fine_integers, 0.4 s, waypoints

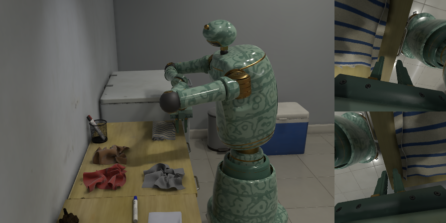R 346 -129 786, 0 -1 -100, 100 -1 0, 14. L 352 34 783, -1 0 -100, -100 1 1, 30. Base. Camera 491 1752 1482, -4 -94 -33, -100 5 -3
34572,-12861,78600,22330,22055,-82,1414,35191,3381,78325,22035,-22281,-167,3013,0,0,0

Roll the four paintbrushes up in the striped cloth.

35689,-15729,80707,22329,22065,-113,1414,38665,1436,79842,22023,-22271,-188,5213,3,3,2
